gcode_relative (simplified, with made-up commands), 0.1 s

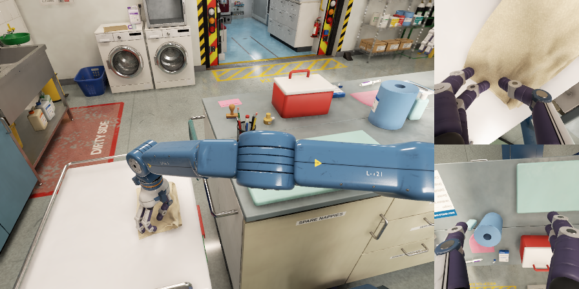R 546 -226 422, 0 0 -100, 0 100 0, 126, tips 0 -75 146, 12 74 147, -12 74 147. L 370 763 55, 2 1 -100, 63 -77 0, 27, tips 0 -4 138, 12 -60 147, -12 -36 146. Camera -136 678 676, 79 -15 -59, -21 -98 -3

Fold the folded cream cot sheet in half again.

T2 G91 G1 X0.0 Y0.0 Z0.0 A0.0 B0.0 C0.0 S26.9
